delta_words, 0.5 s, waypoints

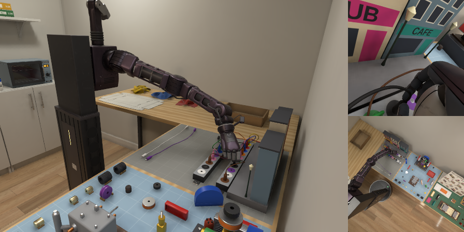R 249 443 706, 18 98 1, 4 1 -100, 1, tips 14 28 89, 16 46 91, 6 37 55, -8 33 50, -18 33 45. Base. Camera 490, 1 35 94, 100 -3 0

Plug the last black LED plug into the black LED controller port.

R left 55 up 84 away 20 tipnear 1 ccw 11 tipleft 5 open 7t500497501i499508500m499500506r500500505l501500502 B500500500
